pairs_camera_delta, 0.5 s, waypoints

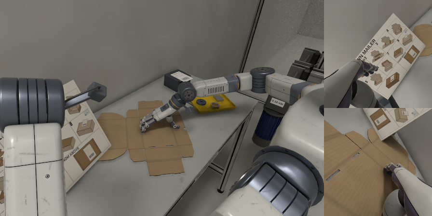R -8 105 1032, -9 81 57, -97 7 -24, 96, tips 16 -37 106, 21 129 107, 4 129 108, -13 131 105, -30 124 84. L -240 101 471, -7 82 58, 68 46 -57, 96, tips 15 12 123, 21 -106 124, 4 -106 125, -13 -107 122, -28 -104 102. Base. Camera 675, 7 -82 -57

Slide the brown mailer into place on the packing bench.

R: position x=+1 y=+7 z=+6 rotation rx=-0.3 ry=+0.3 rz=-0.1 thumb thumb_x=+0 thumb_y=+3 thumb_z=+3 index index_x=+0 index_y=+1 index_z=+0 middle middle_x=+0 middle_y=-2 middle_z=+2 ring ring_x=+0 ring_y=+0 ring_z=+0 little little_x=-1 little_y=+0 little_z=-1 | L: position x=-1 y=+0 z=+2 rotation rx=-0.1 ry=+0.0 rz=-0.1 | base forward=+0 left=+0 turn_left=+0.0
